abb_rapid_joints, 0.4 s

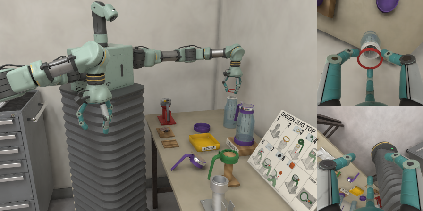R joints 97 66 -77 121 -126 133 25, 388 -329 340, 0 0 -100, -96 28 0, 78, tips 0 -47 146, 41 24 146, -40 24 146. L joints 80 75 -71 55 -137 118 137, 416 689 243, 0 0 -100, -95 -30 0, 58, tips 0 37 147, 32 -18 146, -33 -19 146. Torso joints 445. Base. Camera 1096 -876 707, -60 73 -32, 78 63 -1
T_ROB_R: MoveAbsJ [97.5,65.8,-77.3,120.9,-126.1,132.8,24.8], vmax, fine, tool0;
T_ROB_R: g_MoveTo 77.9;
T_ROB_R: Set_thumb [0.0,-47.1,146.5];
T_ROB_R: Set_index [40.7,23.5,146.2];
T_ROB_R: Set_middle [-40.2,23.8,146.3];
T_ROB_L: MoveAbsJ [79.6,74.8,-70.6,54.9,-137.5,117.9,137.0], vmax, fine, tool0;
T_ROB_L: g_MoveTo 58.4;
T_ROB_L: Set_thumb [0.0,36.6,146.6];
T_ROB_L: Set_index [32.4,-18.1,146.5];
T_ROB_L: Set_middle [-32.6,-19.2,146.3];
Set_torso [444.6];
Set_base [0.0,0.0,0.0];

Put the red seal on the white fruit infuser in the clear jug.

T_ROB_R: MoveAbsJ [97.5,65.8,-77.3,121.0,-126.1,132.8,24.8], vmax, fine, tool0;
T_ROB_R: g_MoveTo 78.3;
T_ROB_R: Set_thumb [0.0,-47.2,146.4];
T_ROB_R: Set_index [40.9,23.9,146.2];
T_ROB_R: Set_middle [-40.4,23.3,146.2];
T_ROB_L: MoveAbsJ [77.6,75.0,-70.0,55.0,-136.1,115.8,138.2], vmax, fine, tool0;
T_ROB_L: g_MoveTo 43.7;
T_ROB_L: Set_thumb [0.0,26.1,144.1];
T_ROB_L: Set_index [19.1,-10.3,142.3];
T_ROB_L: Set_middle [-19.1,-10.9,142.3];
